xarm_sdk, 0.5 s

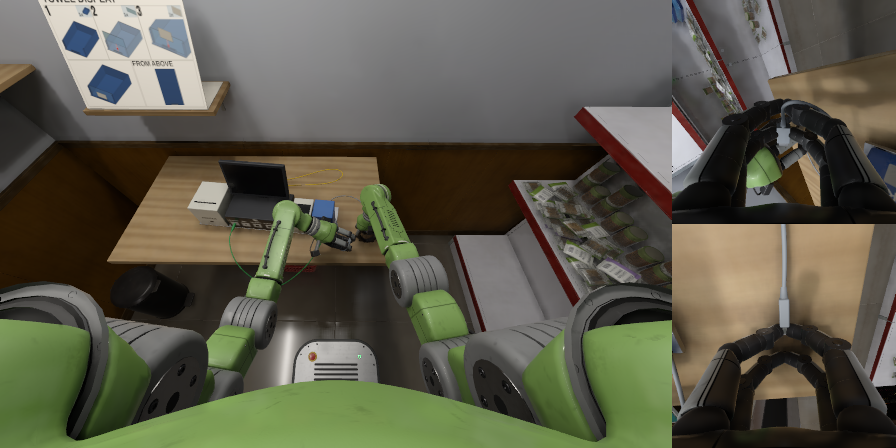R 548 -122 14, 0 0 -100, -9 -100 0, 0, tips 18 -6 145, 18 8 146, -18 5 145, -18 -4 145. L 472 -44 93, -5 -75 -66, 34 61 -72, 0, tips 19 4 146, 18 -5 147, -18 -13 146, -18 13 146. Base. Camera 103 0 811, 53 0 -85, 0 -100 0
right.set_servo_cartesian([548.0, -121.9, 13.7, -179.9, -0.3, -5.2])
right.set_gripper_position(0)
right.move_thumb(18.5, -5.6, 145.4)
right.move_index(18.4, 8.0, 145.7)
right.move_middle(-18.4, 4.9, 145.0)
right.move_ring(-18.4, -4.3, 145.1)
left.set_servo_cartesian([472.1, -43.8, 93.5, -132.5, 13.0, 164.3])
left.set_gripper_position(0)
left.move_thumb(19.0, 3.6, 146.0)
left.move_index(18.4, -5.3, 147.1)
left.move_middle(-18.4, -13.1, 146.3)
left.move_ring(-18.4, 13.0, 146.1)
base.move(0.0, 0.0, 0.0)

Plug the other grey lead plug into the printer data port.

right.set_servo_cartesian([547.2, -121.3, 47.1, -179.9, 0.0, -4.6])
right.move_thumb(18.5, 21.2, 128.6)
right.move_index(18.4, -29.8, 119.0)
right.move_middle(-18.4, -30.7, 118.4)
right.move_ring(-18.4, 31.5, 117.3)
left.set_servo_cartesian([473.0, -9.8, 94.0, -138.7, 14.1, 165.1])
left.move_thumb(18.7, -24.7, 126.2)
left.move_index(18.4, 36.1, 115.0)
left.move_middle(-18.4, 28.0, 118.7)
left.move_ring(-18.4, -27.7, 119.0)
base.move(-0.1, 0.0, 0.0)
